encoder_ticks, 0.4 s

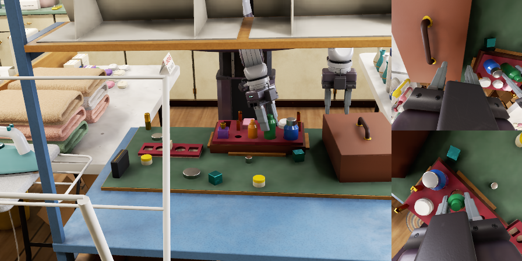R joints -36 48 30 76 33 10 -49, 447 120 94, 18 25 -95, 81 -59 0, 37. L joints 18 47 9 95 0 29 -19, 466 322 158, 0 0 -100, -1 -100 0, 45. Torso joints 837. Base. Camera 1955 171 750, -90 -17 -40, -16 98 -6
1635,2595,2391,2918,2420,2157,1490,37,2255,2577,2155,3131,2052,2379,1834,45,837,0,0,2048

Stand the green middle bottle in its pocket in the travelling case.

1634,2617,2418,2877,2449,2149,1462,27,2255,2577,2155,3131,2052,2379,1834,45,837,0,0,2048
